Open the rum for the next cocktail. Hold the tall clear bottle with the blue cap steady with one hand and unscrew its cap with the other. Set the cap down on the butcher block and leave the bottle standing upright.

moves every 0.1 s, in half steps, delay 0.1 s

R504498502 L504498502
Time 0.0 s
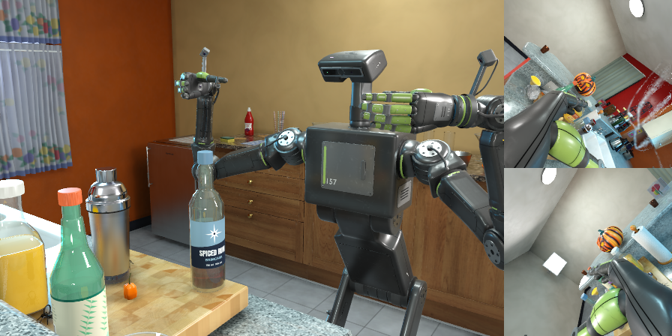C512 R468509572554499416416497446096t515488623i521606624m504606625r487607622l472604602e462586639 L562514475418491556556496583096t515512623i521394624m504394625r487393622l472396602e636592475

R504492502 L504492502
R504478502e500480500 L502478501e500480500
R502464501e501466498 L502464501e499466502
R502458501e502462496 L504458502e501460503
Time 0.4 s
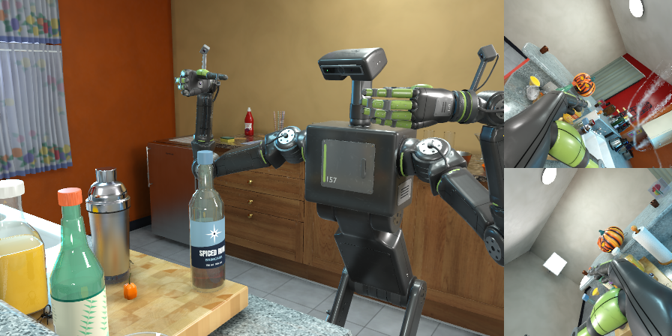C512 R468506572554499416416497446096t515488623i521606624m504606625r487607622l472604602e462584639 L562511475418491556556496583096t515512623i521394624m504394625r487393622l472396602e636590474

R502464501e501466498 L502466501e501468503
R504476502e501478498 L502478501e500478500
hold
hold
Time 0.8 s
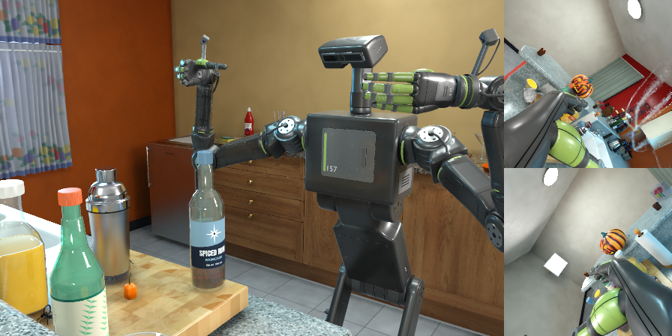C512 R468500571554499416416497446096t515488623i521606624m504606625r487607622l472604602e462576638 L562505475418491556556496583096t515512623i521394624m504394625r487393622l472396602e636583475

hold
Rr500499500 L503496503
Ri501500500m501500500r500482501l500495503
Ri502500500r501452490l503467506
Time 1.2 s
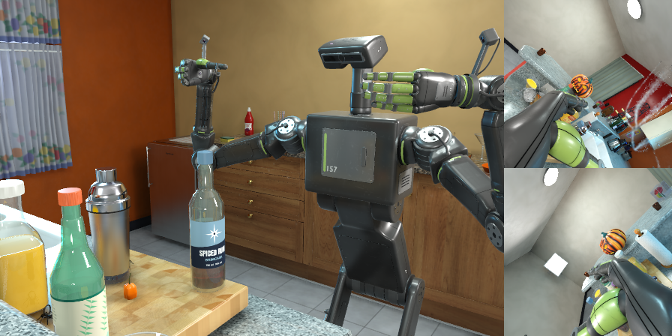C512 R468500572554499416416497446096t515488623i521606624m504606625r487606622l472604602e462576638 L562505475418491556556496583096t515512623i521394624m504394625r487393622l472396602e636583475

Rm502500500r502437461l507440489
Ri502500500r502455449l507442460
Rr502481459l502469454
Rr501497482l501494468
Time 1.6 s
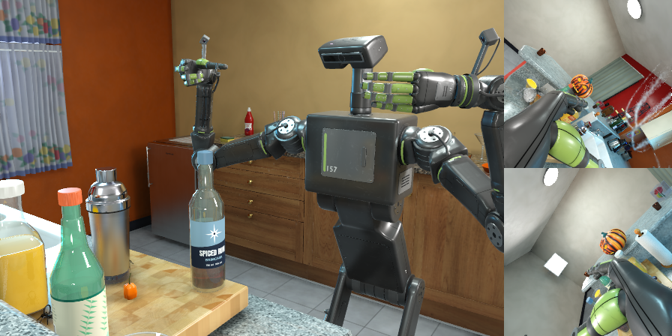C512 R468500571554499416416497446096t515488623i523605624m506606625r489541580l478539581e462576638 L562505475418491556556496583096t515512623i521394624m504394625r487393622l472396602e636583475

Rr500499496l501500491
Rr500500495l501500496
Re497502488
R501498503l500500498e492504473
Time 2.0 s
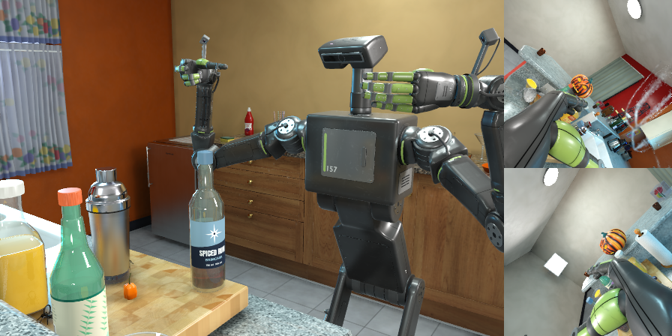C512 R468500572554499416416497446096t515488623i524605624m506606625r490540568l479539561e462576638 L562505475418491556556496583096t515512623i521394624m504394625r487393622l472396602e636583475

Rl500500499e491504466
R504500491504504500500t500510501i500486501m500489500e493496477 L496504500500498500500t500496501i500502501m500501500r500503500l500502501
R508504471513510499500t500512501i500485501m500488500 L480518502498494499500t500483504i500508503m500505501
R511508455520516500500t500513501i500487500m500488500e495464526 L465530504498490499500t500494502i500503501m500502500
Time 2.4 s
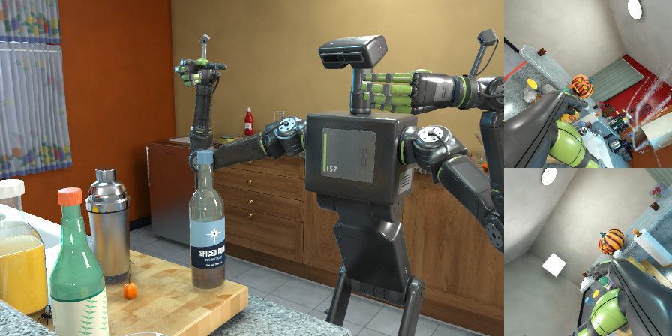C512 R468500570552501415415499448091t515493624i524597626m506601625r490540566l479539560e461576633 L561506475417491555555496583096t515510624i521395625m504394625r487395622l472397603e636583475

R512510448522520501500t500512500i500489500m500488500e495448526 L460536507499488497500t500502499m500502500
R511512444524520500500t500513500i500488500m500488500e497436536 L456538505497488497500t500508498i500496499
R510512443525520498500t500512500i500489500m500488500e496428524 L457538503497488497500
R509514445523520497500t500510500i500495500m500490500e488440484 L457538503499488497500
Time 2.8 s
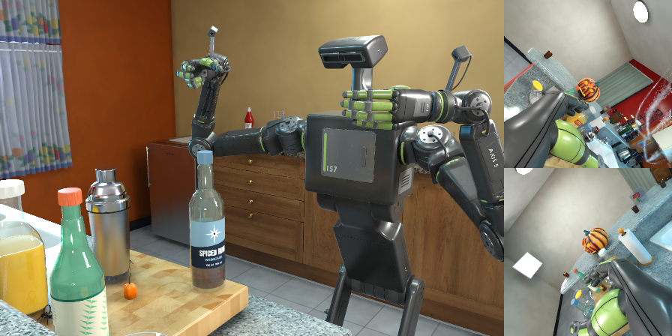C512 R470504557540517410408508461060t515509624i524582626m506585625r490540566l479539560e460565639 L551515475412494547548497588096t515508624i521398625m504397625r488396622l472398603e635588476

R508512447522520499500t500504500i500497500m500495500e478454440 L457536503499486497500
R510512443522520499500t500503500m500496500e476458411 L457536503499488497500
R512514433527522499500t500502500i500497500e483452394 L453542503497486497500e487512505
R516516418534526497500t501513498i499493499m500493498r500500498l500500498e493432386 L439552504497482497500e461530514
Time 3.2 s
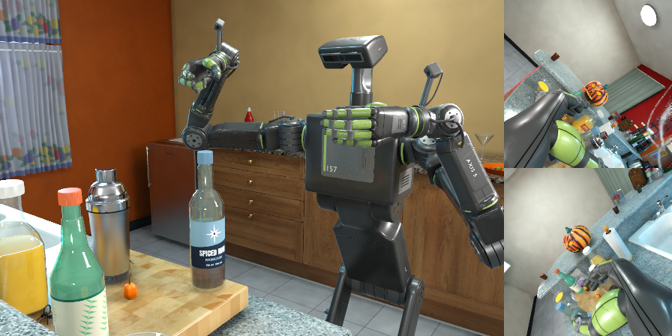C512 R470508544526533409404514477047t515515624i524577626m506578625r490540566l479539560e456554629 L540524476408496539539496592096t515509624i521397625m504397625r488396622l472398603e630592478

R521518407538530499500t500501500i500501500m501500500r500501500l501500500e507412394 L432560505497480497500
R521520398542532499500i500502500m500501500r500500501e522398405 L425564507497480497500
R519522397542534499500r500500501l500500501e537398405 L422564508495478496500
R519524397542534499500e553400403 L422564508495478496500
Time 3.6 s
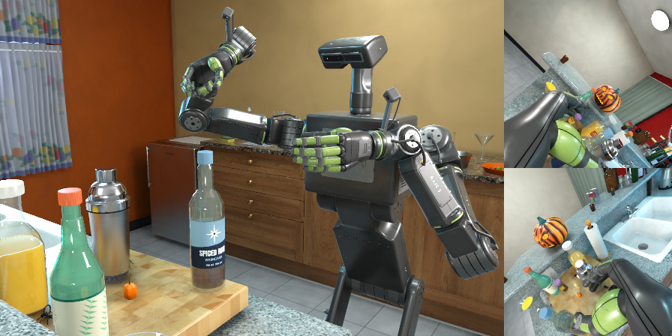C512 R473513523507559419402519505043t515518624i524577625m506576625r490540566l479539559e457535605 L523538476403500525525497597096t515509624i521397625m504397625r487396622l472398603e620601483

R518524394542532499500e570402406 L425566507496478494500
R517522396542532499500e586410404 L428566505497480497500
R516522402538530499500e597428398 L435566504497484497500
R515520417531526498500e595454408 L452558505497490497500
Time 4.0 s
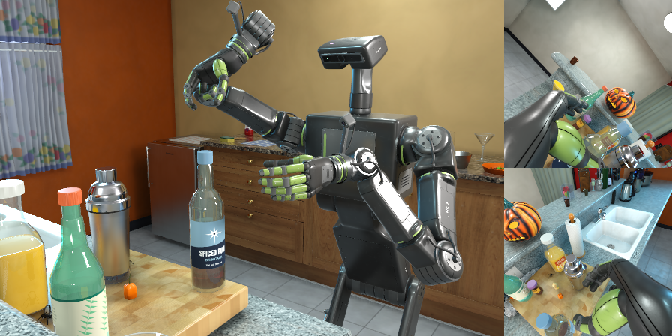C512 R475519503491579440406514532045t515517624i524577625m506577625r490540566l478539559e472513584 L508552476401503511511499599096t515509624i521397625m504397625r487396622l472398603e606610493

R513518431527520499500e593474416 L463552504498494499500e492520527
R510516437525518498500e599490414 L468550503500496500500e502510510
R508514447519514497500e594506421 L474542504e505506504
R507512459513510499500e584518432 L484532502e503508508
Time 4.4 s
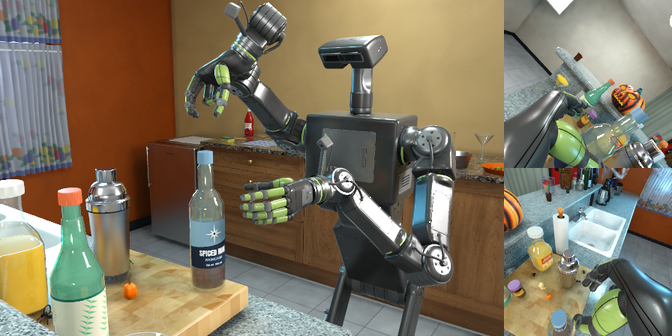C512 R477523486482591463415504552045t515517624i524577625m506577625r490540566l478539559e493506564 L497566477400505505505500600096t515509624i521397625m504397625r487396622l472398603e603614499

R504512467513510501500e591530433 L488528503e501510513
R504506480509508500500 L489518504e500506511
L495508502
hold
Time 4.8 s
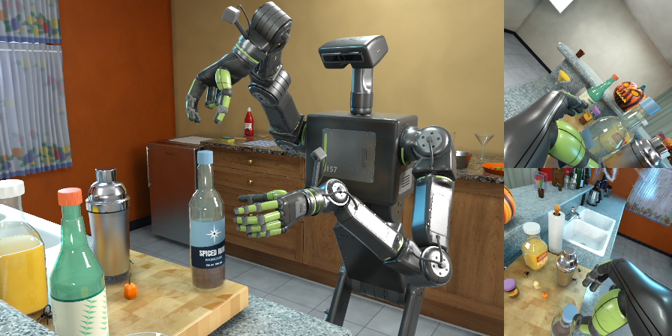C512 R478525480480594472418500558045t515517624i524577625m506577625r490540566l478539559e512511550 L495571477400505505505500600096t515509624i521397625m504397625r487396622l472398603e603616502

hold
R498500505
hold
hold
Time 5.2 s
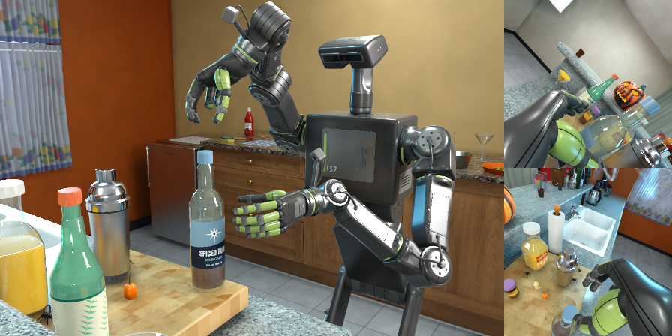C512 R477525480480594472418500558045t515517624i524577625m506577625r490540566l478539559e513511549 L495571477400505505505500600096t515509624i521397625m504397625r487396622l472398603e603616502

hold
hold
R501498507 L502494505
R500498509
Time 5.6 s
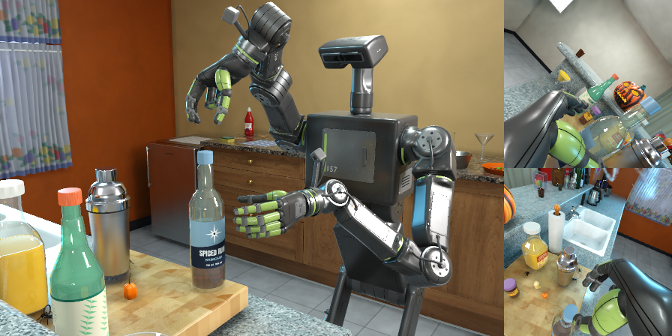C512 R478526480480594472418500558045t515517624i524577625m506577625r490540566l478539559e513511549 L495571477400505505505500600096t515509624i521397625m504397625r487396622l472398603e603616502

hold
hold
hold
R502510501 L487504499e497492488
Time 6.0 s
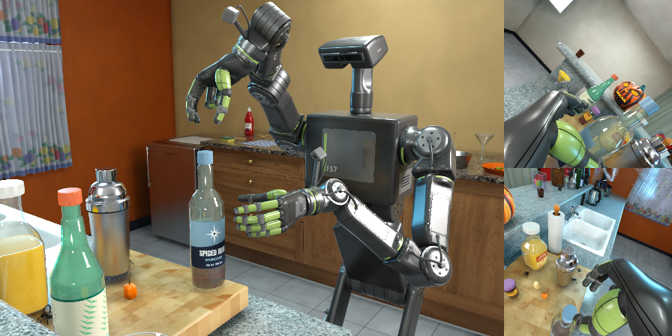C512 R478525480480594472418500558045t515517624i524577625m506577625r490540566l478539559e512510550 L495571477400505505505500600096t515509624i521397625m504397625r487396622l472398603e603616502

R502524496 L470512493e489484480
R499534493 L453514493e474480484
R497540492 L441514496498500499500e463474484
R497542492 L438508501e456476492
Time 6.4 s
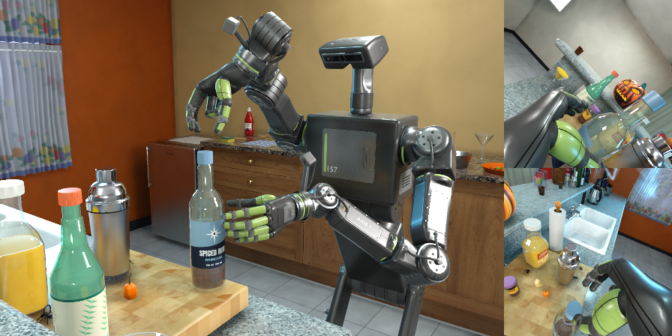C512 R478531478480594472418500558045t515517624i524577625m506577625r490540566l478539559e509512550 L487574475400505505505500600096t515509624i521397625m504397625r487396622l472398603e601614499

R498538495 L444502504e453484503
R501534498 L451498507e455486509
R502530501 L458500506
R503524503 L468498503
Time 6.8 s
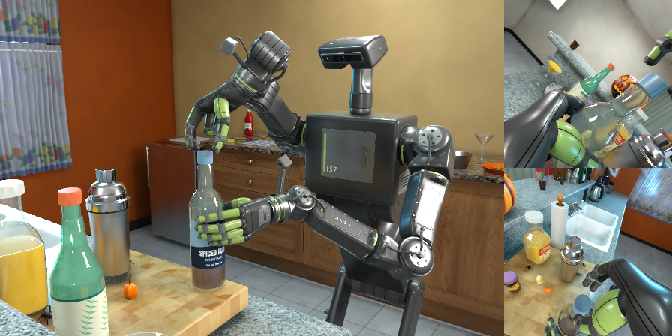C512 R477540476480594472418500558045t515517624i524577625m506577625r490540566l478539559e505515549 L475575476400505505505500600096t515509624i521397625m504397625r487396622l472398603e591610499

R500516504 L479500504
R501506503 L490498502
hold
R502498505 Li500501500
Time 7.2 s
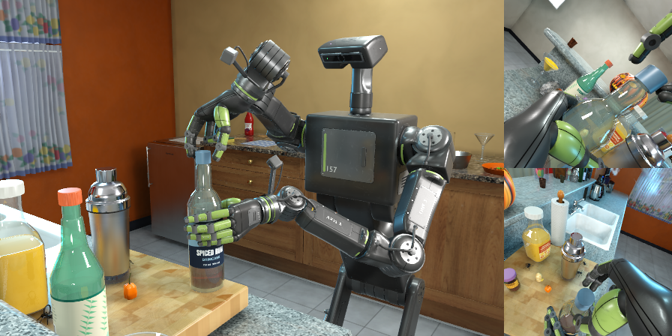C512 R477543476480594472418500558045t515517624i524577625m506577625r490540566l478539559e503517550 L471575476400505505505500600096t515509624i521396625m504397625r487396622l472398603e587608501

R502498505
Li500501500
hold
hold
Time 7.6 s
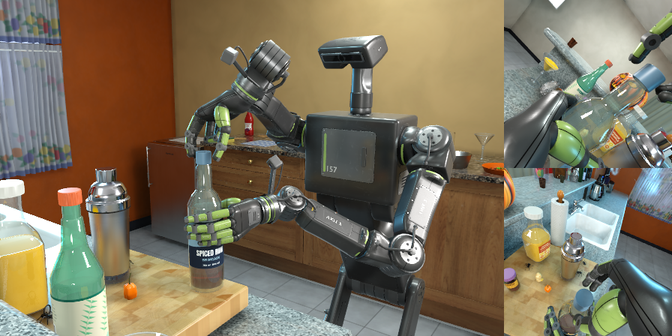C512 R477543476480594472418500558045t515517624i524577625m506577625r490540566l478539559e502517550 L471575476400505505505500600096t515509624i521397625m504397625r487396622l472398603e587608501

Lt500494501i500507501m500505500r500505500l500501501
hold
Lt500495500i500506500r500505500
Lt500497500i500504500m500505500r500505500l500503501
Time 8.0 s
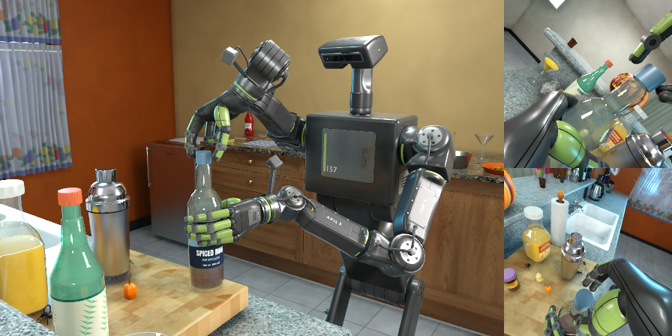C512 R477543476480594472418500558045t515517624i524577625m506577625r490540566l478539559e502517550 L471575476400505505505500600088t515505625i521403626m504401625r488400622l472398604e587608501

Lt500497500i500503500r500505500l500503502
Lt500496500i500504500m500505500r500505500
Li500504500m500505500r500505500l500499500
Lt500497500i500504500m500505500r500505500l500501500
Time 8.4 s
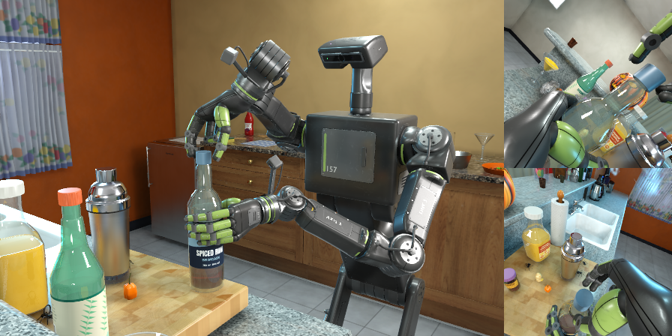C512 R477543476480594472418500558045t515517624i524577625m506577625r490540566l478539559e502517550 L471575476400505505505500600078t515500625i521408626m504406625r488406621l472401605e587608501

Lt500497500i500504500m500505500r500505500l501502501
Lt500496500i500504500m500505500r500505500l500501501
Li500504500m500505500r500505500
Lt500497500i500504500m500505500r500505500l500498499
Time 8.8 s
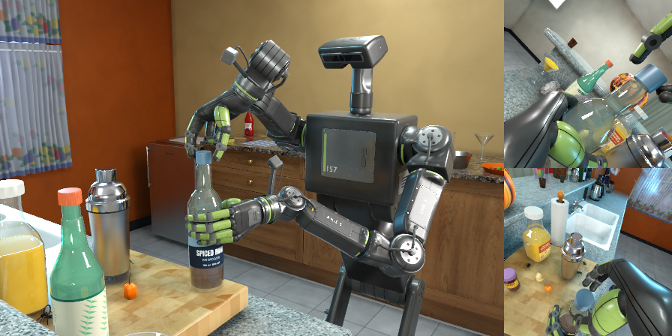C512 R477543476480594472418500558045t515517624i524577625m506577625r490540566l478539559e502517550 L471575475400505505505500600070t515497625i521412626m504412625r488412621l472403606e587608501

Lt500497500i500499500m500505500r500505500
Lt500497500m500505500r500505500
Lt500497500m500505500r499500500
Lt500497500m500505500r500499500
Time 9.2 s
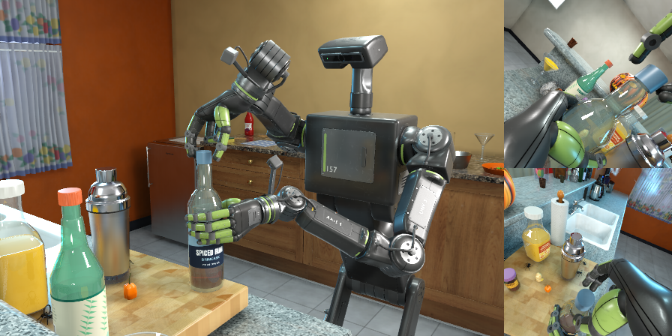C512 R477543476480594472418500558045t515517624i524577625m506577625r490540566l478539559e502517550 L471575476400505505505500600063t515493625i521413626m504418626r488417622l473402606e587608501

Lt500494500i500503500m500502500r500501500l500501500
Lt501477497i500512499m500506498r501504500l500502501
Lt502461491i499521498m500512497r500505500l500503501
Lt503458488i499522497m500514496r500507499l499503501
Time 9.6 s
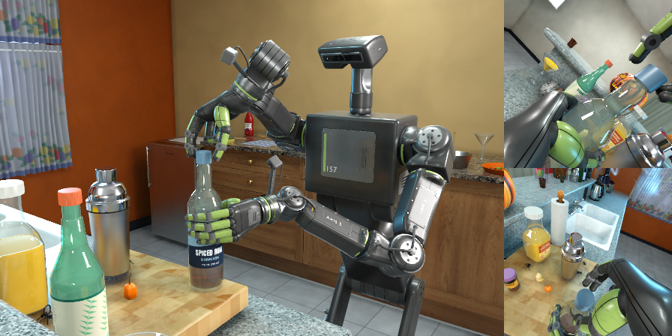C512 R477543476480594472418500558045t515517624i524577625m506577625r490540566l478539559e502517550 L470575476400505505505500600054t516487624i521417625m504419626r488417622l473404606e587608501

Lt503459487i500524496m500518495r500508499
Lt503459487i500524496m500520495l500510503
Lr501508499
hold
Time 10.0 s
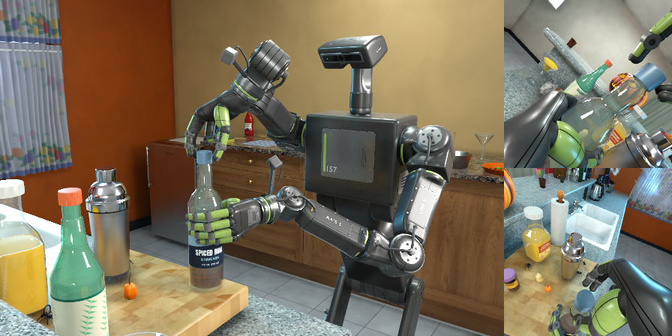C512 R477543476480594472418500558045t515517624i524577625m506577625r490540566l478539559e502517550 L470575476400505505505501600050t516485623i521419624m504421626r487418621l472408608e587608501

hold
Lm501517495r500508499l500504501
hold
hold
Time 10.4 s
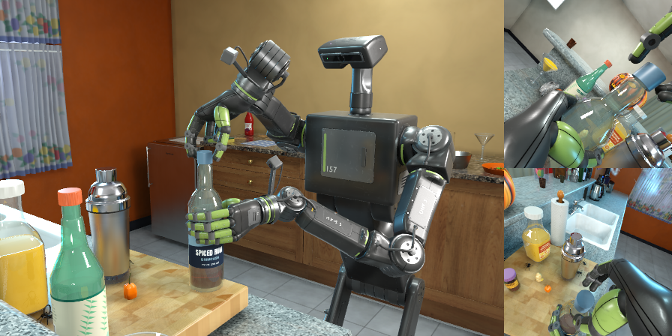C512 R477543476480594472418500558045t515517624i524577625m506577625r490540566l478539559e502517550 L470575476400505505505501600050t516485623i521419624m504422626r488418621l472409608e587608501

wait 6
Lt501458488l501503501
hold
hold
L503502503
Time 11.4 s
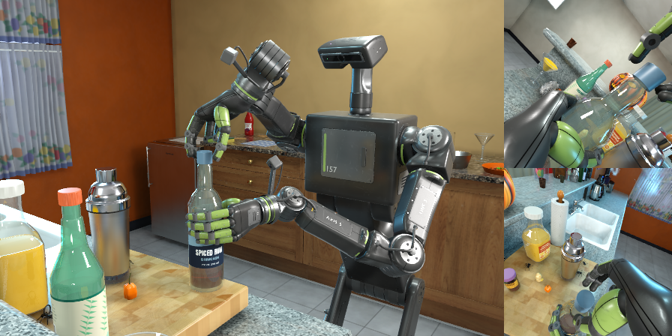C512 R477543476480594472418500558045t515517624i524577625m506577625r490540566l478539559e502517550 L470575476400505505505501600050t516485623i521419624m504421626r487418621l473409608e587608501

L503508503
L502512501
L502518501
L502522501
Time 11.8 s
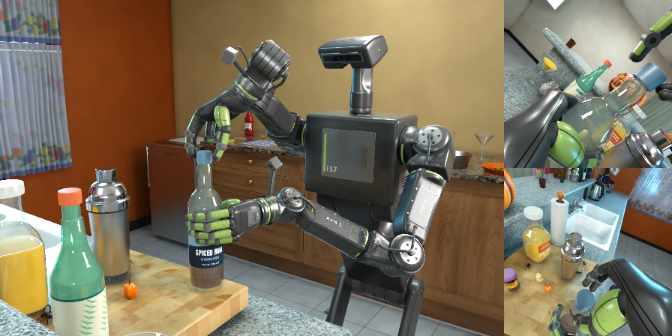C512 R477543476480594472418500558045t515517624i524577625m506577625r490540566l478539559e502517550 L470576476400504505505501600050t517485623i521419624m505421626r488418621l473409608e587609501

L502526501
L504528502503498497500t502457487m500516496r500506500l499506502
L504530502
L502530501
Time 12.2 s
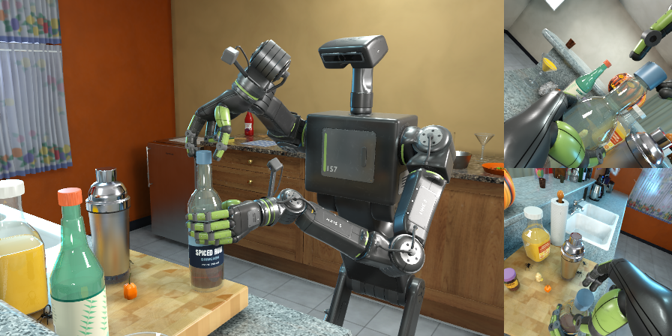C512 R477543477480594472418500558045t515517624i524577625m506577625r490540566l478539559e502517550 L470576476400504505505502600050t519485623i522419624m505422626r488418621l474409608e587609502

hold
hold
R497502503t500506500i500495500m500495500 L502530501
R496504505 L503532499
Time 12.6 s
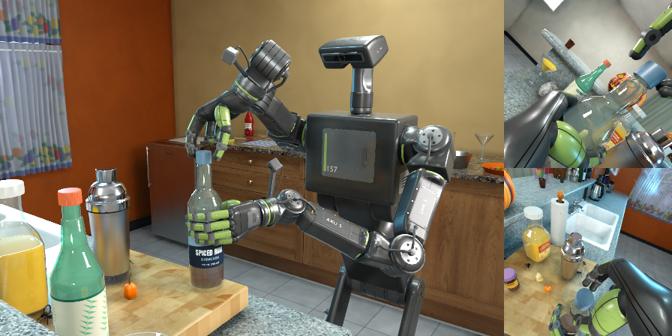C512 R477543477480594472418500558045t515517624i524577625m506577625r490540566l478539559e503517550 L470576476400505505506503600050t520485623i522419624m505422626r488419622l474409608e587609502

R497502503t500506500i500495500
Rt500505500i500495500m500495500
Rt500504500i500495500m500495500 L502532501
Rt500504500i500495500
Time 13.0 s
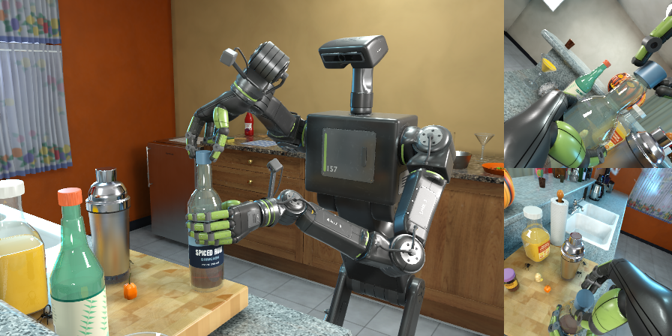C512 R477544477480594472418500558031t515524624i524570625m506570625r490540566l478539559e502517550 L470576476400504506506504600050t521485623i523419624m505422626r488419622l474410608e587609502

Rt500504500i500495500m500495500
Rt500499500i500497500m500495500
Rt500502500i500499500m501500500
Rt501518495i499492498m500494497r500500498l500500499
